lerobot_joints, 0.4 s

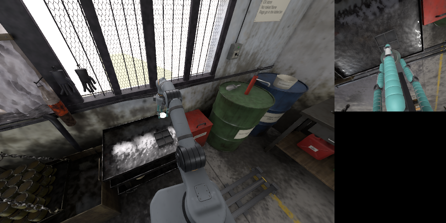R joints 1 -2 58 49 -24 85 -55, 716 16 916, 1 1 -100, 52 -85 0, 64. Torso joints 749. Base. Head -14 42. Camera 21 148 1590, 72 -18 -67, -24 -97 0
{"j1.pos": 0.5, "j2.pos": -2.2, "j3.pos": 58.3, "j4.pos": 49.2, "j5.pos": -24.0, "j6.pos": 85.3, "j7.pos": -54.7, "grip.pos": 50, "t1.pos": 749.3, "forward.pos": 0.0, "left.pos": 0.0, "turn_left.pos": 0.0, "pan.pos": -14.0, "tilt.pos": 42.1}

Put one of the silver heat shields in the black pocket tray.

{"j1.pos": 0.6, "j2.pos": -2.3, "j3.pos": 60.9, "j4.pos": 64.7, "j5.pos": -7.8, "j6.pos": 58.5, "j7.pos": -47.4, "grip.pos": 43, "t1.pos": 749.3, "forward.pos": 0.0, "left.pos": -0.2, "turn_left.pos": 0.0, "pan.pos": -14.0, "tilt.pos": 42.1}
